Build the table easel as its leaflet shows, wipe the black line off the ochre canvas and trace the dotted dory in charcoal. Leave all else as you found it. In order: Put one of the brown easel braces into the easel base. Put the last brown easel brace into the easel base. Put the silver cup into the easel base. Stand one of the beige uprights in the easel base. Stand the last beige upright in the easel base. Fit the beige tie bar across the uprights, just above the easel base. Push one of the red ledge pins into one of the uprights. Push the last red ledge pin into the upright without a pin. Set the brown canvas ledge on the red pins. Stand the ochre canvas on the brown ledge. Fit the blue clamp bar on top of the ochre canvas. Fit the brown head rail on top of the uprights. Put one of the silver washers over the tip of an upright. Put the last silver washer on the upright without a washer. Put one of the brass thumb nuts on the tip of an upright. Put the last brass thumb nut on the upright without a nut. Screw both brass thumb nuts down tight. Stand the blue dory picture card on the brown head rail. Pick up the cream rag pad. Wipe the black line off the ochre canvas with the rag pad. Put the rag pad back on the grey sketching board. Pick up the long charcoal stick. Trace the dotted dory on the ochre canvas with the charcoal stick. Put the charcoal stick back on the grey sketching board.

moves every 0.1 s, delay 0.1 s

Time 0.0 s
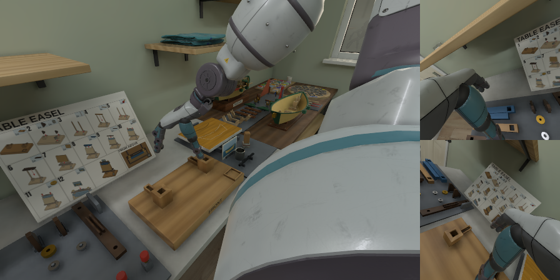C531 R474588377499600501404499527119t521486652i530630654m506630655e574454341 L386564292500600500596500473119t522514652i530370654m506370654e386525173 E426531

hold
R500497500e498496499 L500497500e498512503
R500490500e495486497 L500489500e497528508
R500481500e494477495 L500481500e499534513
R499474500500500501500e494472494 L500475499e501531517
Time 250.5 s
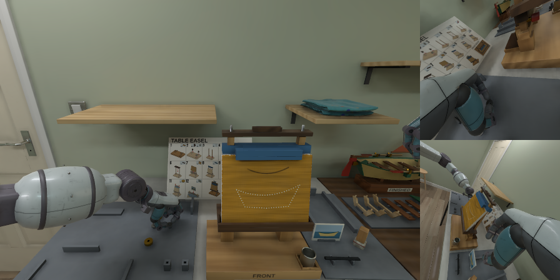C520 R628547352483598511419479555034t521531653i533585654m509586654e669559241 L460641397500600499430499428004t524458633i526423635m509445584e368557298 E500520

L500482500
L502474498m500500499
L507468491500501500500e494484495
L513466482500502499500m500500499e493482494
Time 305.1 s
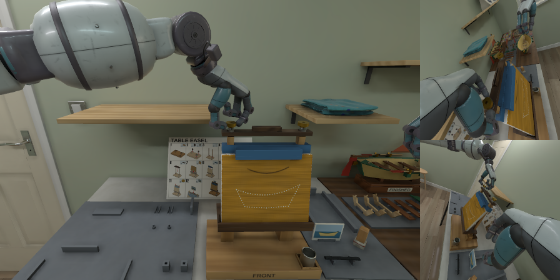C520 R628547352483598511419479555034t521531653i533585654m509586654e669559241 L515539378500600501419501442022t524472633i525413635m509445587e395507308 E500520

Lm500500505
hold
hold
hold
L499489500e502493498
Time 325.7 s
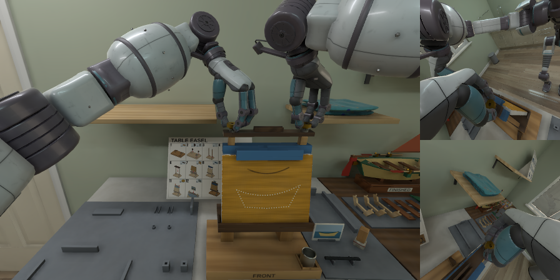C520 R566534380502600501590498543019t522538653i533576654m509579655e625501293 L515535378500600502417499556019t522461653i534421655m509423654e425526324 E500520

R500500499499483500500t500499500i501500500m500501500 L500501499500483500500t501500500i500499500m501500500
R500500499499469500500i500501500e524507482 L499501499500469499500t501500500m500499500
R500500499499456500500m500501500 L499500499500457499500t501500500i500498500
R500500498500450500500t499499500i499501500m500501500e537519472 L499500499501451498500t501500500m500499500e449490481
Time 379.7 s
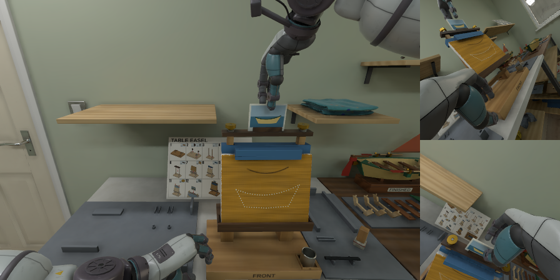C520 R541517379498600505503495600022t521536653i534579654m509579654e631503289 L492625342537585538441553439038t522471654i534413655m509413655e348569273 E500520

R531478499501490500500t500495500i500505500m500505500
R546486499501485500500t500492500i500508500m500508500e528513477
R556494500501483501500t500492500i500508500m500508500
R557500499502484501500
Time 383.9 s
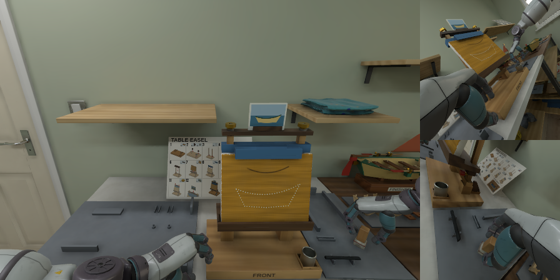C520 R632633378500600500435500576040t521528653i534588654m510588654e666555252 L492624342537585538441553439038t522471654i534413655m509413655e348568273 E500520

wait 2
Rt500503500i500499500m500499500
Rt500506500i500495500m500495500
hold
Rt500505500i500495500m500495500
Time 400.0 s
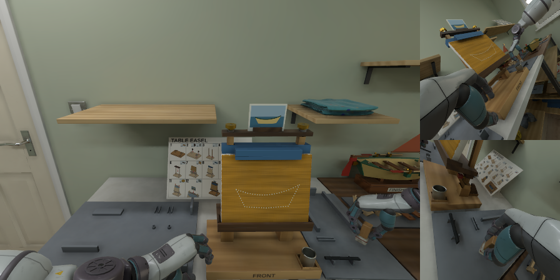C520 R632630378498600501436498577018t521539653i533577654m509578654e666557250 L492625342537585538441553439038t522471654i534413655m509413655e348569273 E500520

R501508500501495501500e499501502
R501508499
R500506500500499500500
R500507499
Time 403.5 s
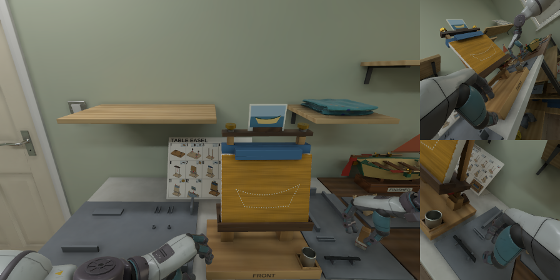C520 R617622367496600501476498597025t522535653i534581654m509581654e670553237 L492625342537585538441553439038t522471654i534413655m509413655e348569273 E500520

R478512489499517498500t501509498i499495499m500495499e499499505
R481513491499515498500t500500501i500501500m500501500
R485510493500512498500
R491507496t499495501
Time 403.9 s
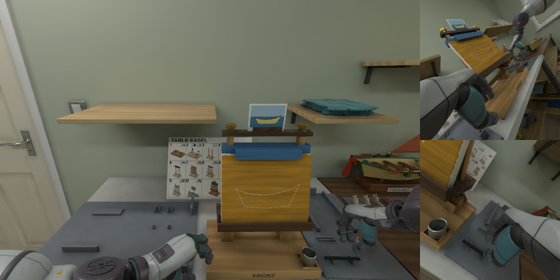C520 R609627363498600500499500600020t522539653i533579654m509579654e670554240 L492625342537585538441553439038t522471654i534413655m509413655e348569273 E500520

R497502498500502499500
hold
hold
hold
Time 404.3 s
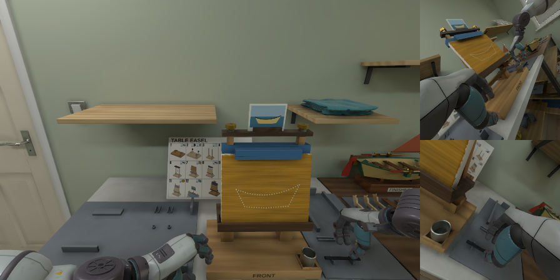C520 R607628362500600501502499600026t521535653i534581654m509581654e670554240 L492625342537585538441553439038t522471654i534413655m509413655e348569273 E500520

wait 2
R499511500499500500500
R498521500
R498525501
R499520501500501499500
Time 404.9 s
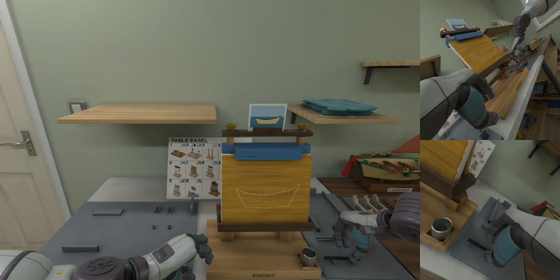C520 R606633362500600500502500600026t521535653i534581654m509581654e669556242 L492625342537585538441553439038t522471654i534413655m509413655e348569273 E500520

R500516500
R500512500
R500511500
R500510500
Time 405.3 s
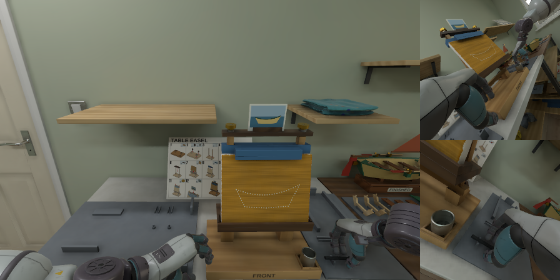C520 R606640362501600500503500600026t521535653i534581654m509581654e669557243 L492625342537585538441553439038t522471654i534413655m509413655e348569273 E500520

R500506500
hold
R500502499
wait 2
R500498500
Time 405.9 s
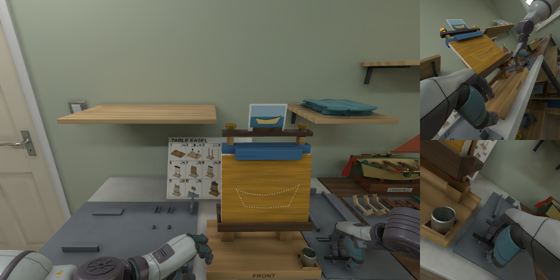C520 R606641362501600500503500600026t521535653i534581654m509581654e669558244 L492625342537585538441553439038t522471654i534413655m509413655e348569273 E500520

R500494500t500501500i500499500m500499500
R500494500t500504500i500496500m500496500
hold
R500499500t500504500i500496500m500496500
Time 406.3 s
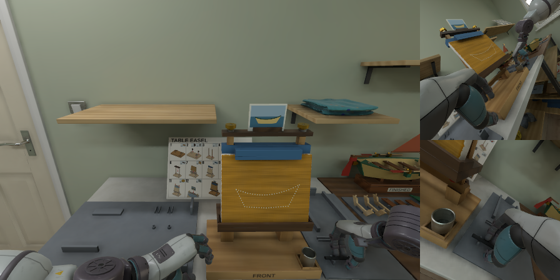C520 R606640362501600500503500600020t521538653i534579654m509578654e669557243 L492625342537585538441553439038t522471654i534413655m509413655e348569273 E500520

Rt500503500i500496500m500496500
Rt500503500i500496500m500496500
Rt500503500i500496500m500496500
Rt500503500i500495500m500496500
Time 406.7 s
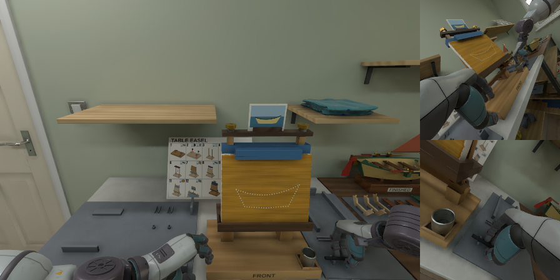C520 R606639362501600500503500600012t522541653i534574654m509574654e669557243 L492625342537585538441553439038t522471654i534413655m509413655e348569273 E500520

Rt500503500i500495500m500495500
Rt500503500i499500500m500501500
Rt500503500i500501500
Rt500504499i499496499m500497499
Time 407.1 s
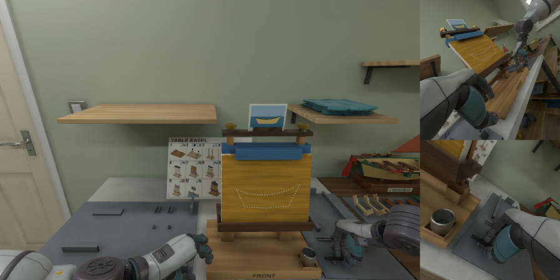C520 R606639362501600500503500600009t522544653i533573655m509573654e669557243 L492625342537585538441553439038t522471654i534413655m509413655e348569273 E500520

Rt501516494i498488496m499489496
Rt503527489i497482494m499483493
Rt504531486i497482492m498483492
Ri497482493
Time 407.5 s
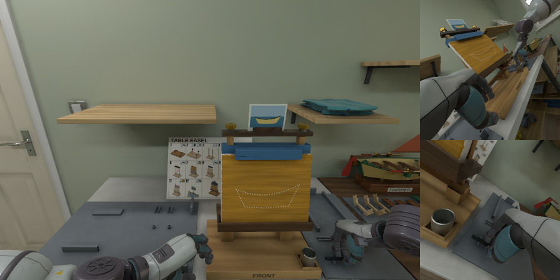C520 R606639362501600500503500600004t522546652i534570655m509570654e669557243 L492625342537585538441553439038t522471654i534413655m509413655e348569273 E500520

hold
hold
R500489500
R499479499500499500500
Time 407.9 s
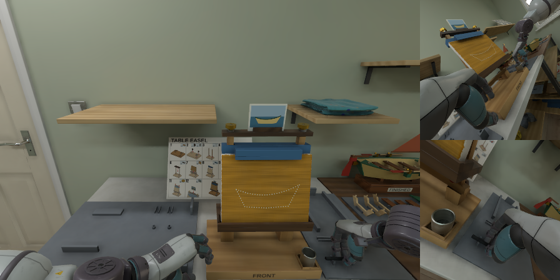C520 R606638362501600500503500600003t521546652i534570655m508570654e669557243 L492625342537585538441553439038t522471654i534413655m509413655e348569273 E500520

R495472495500497500500
R489474488499495500500
R479476477500490500500
R470479468500486500500
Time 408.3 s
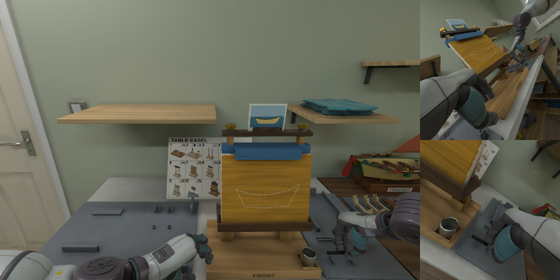C520 R602627357501600500495500600003t521546652i534570655m508570654e670554239 L492625342537585538441553439038t522471654i534413655m509413655e348569273 E500520

R465482462500484501500
R463482461499483501500
R462482464499482501500
R461482469499481500500e501493498
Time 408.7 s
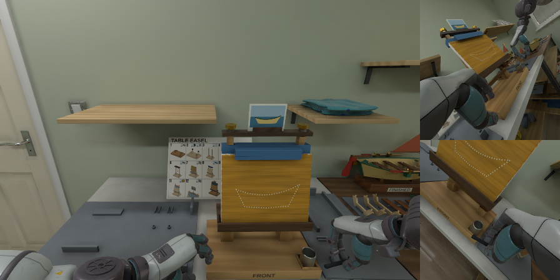C520 R587620342501600500471500596003t521546652i534570655m508570654e671553232 L492625342537585538441553440038t522471654i534413655m509413655e348569273 E500520

R460481477499481501500
R459480485499480501500
R458481493499480501500
R458481500499480501500
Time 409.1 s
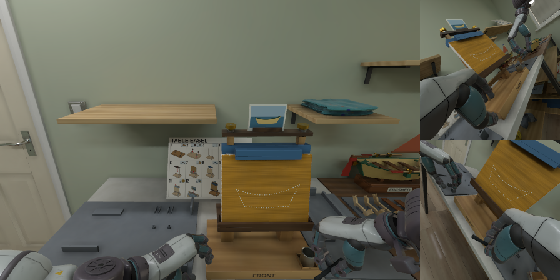C520 R570612335501600500446500584003t521546652i534570655m508570654e670551238 L492625342537585538441553439038t522471654i534413655m509413655e348569273 E500520

R458481505499481501500
R458480507499481501500
R458480507500481500500e486494542
R458480507500481500500
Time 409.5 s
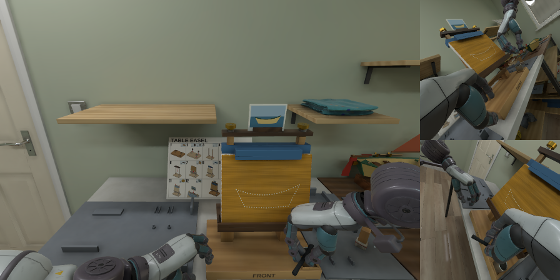C520 R553603337501600500425501566003t521546652i534570655m508570654e665549254 L492624342537585538441553439038t522471654i534413655m509413655e348568273 E500520

R458480506500480501500
R459480507500480501500
R460481507500481501500
R460481507500482500500e474493542
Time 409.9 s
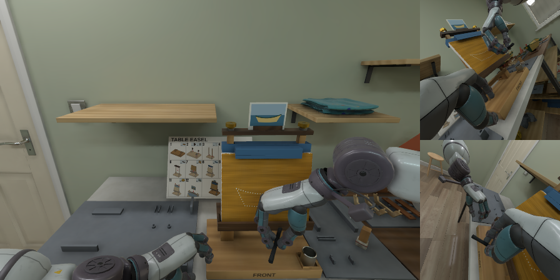C520 R536594339500600500410500543003t521546652i534570655m508570654e656547271 L492624342537585538441553439038t522471654i534413655m509413655e348568273 E500520

R464483509499483500500e474494539
R469485512500486501500t503530487e476495533
R482493516500492501500
R493496519500497500500
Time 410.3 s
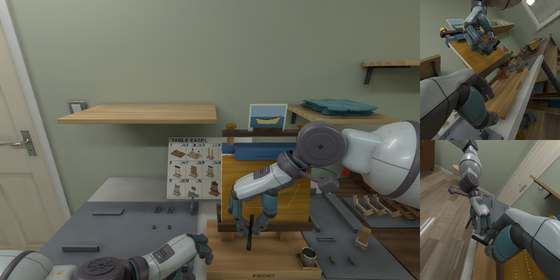C520 R524590344500600500403500524003t521546652i534570655m508570654e647546285 L492625342537585538441553439038t522471654i534413655m509413655e348569273 E500520

R499499513500499500500
hold
hold
hold
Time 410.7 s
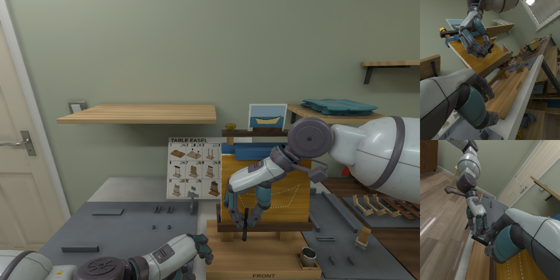C520 R523589348500600499403500524003t521546652i534570655m508570654e645546287 L492625342537585538441553439038t522471654i534413655m509413655e348569273 E500520

hold
hold
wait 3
R498502506
R497504511
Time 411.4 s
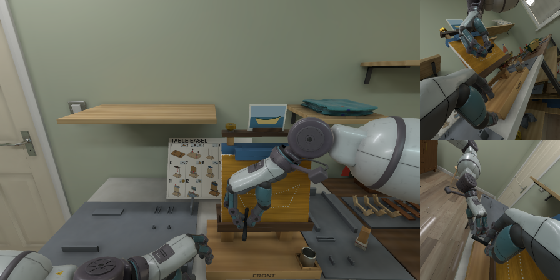C520 R523590348500600500403500524003t521546652i534570655m508570654e645547288 L492625342537585538441553439038t522471654i534413655m509413655e348569273 E500520

R497504512
R499502510
R500500507
R500499505
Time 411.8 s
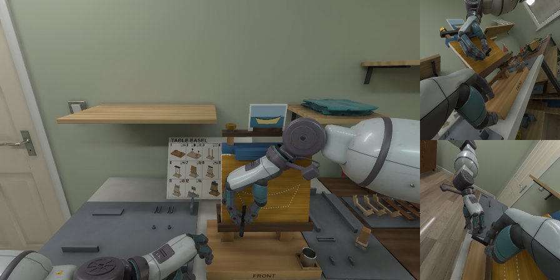C520 R522590352500600499403500524003t521546652i534570655m508570654e643548290 L492625342537585538441553439038t522471654i534413655m509413655e348569273 E500520

R499496504
R497493504
R495490504e498494503
R494490503e495492505
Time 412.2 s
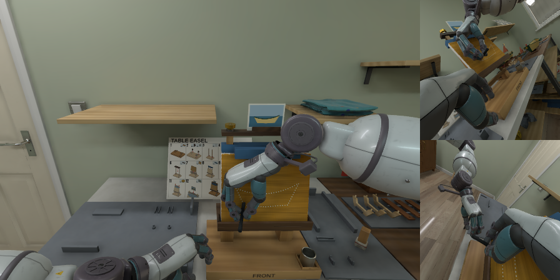C520 R521588354500600500403500524003t521546652i534570655m508570654e641546291 L492625342537585538441553439038t522471654i534413655m509413655e348569273 E500520

hold
hold
hold
hold
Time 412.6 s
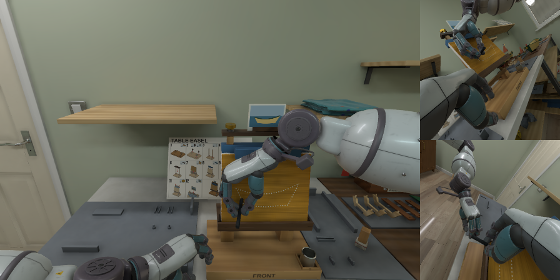C520 R520586354500600500403500524003t521546652i534570655m508570654e641545292 L492625342537585538441553439038t522471654i534413655m509413655e348569273 E500520

hold
R498497501
R495495502
R494492502
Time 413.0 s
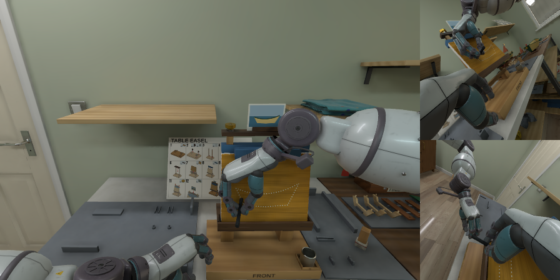C520 R519585355500600500403500524003t521546652i534570655m508570654e640545293 L492625342537585538441553439038t522471654i534413655m509413655e348569273 E500520

R494490503i496481492
R494488503
R494488503
R494489503
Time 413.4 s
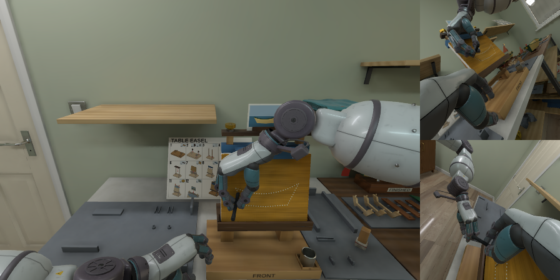C520 R517581356500600499403500524003t521546652i533570655m508570654e638543295 L492625342537585538441553439038t522471654i534413655m509413655e348569273 E500520

R495489503
R501495501
R508501500
R514506499e509501491
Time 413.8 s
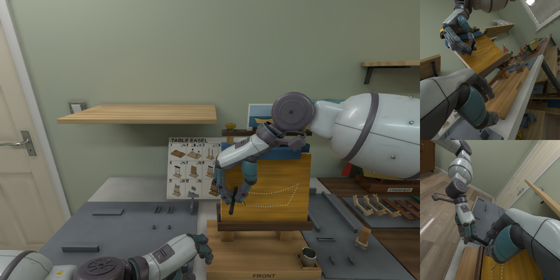C520 R517579356500600500403500524003t521546652i533570655m508570654e638542295 L492625342537585538441553439038t522471654i534413655m509413655e348569273 E500520

R516506499e511501489
R517505499e512503488
R516505499e511505489
R516504500500500500500t502529487m500484492e509503490
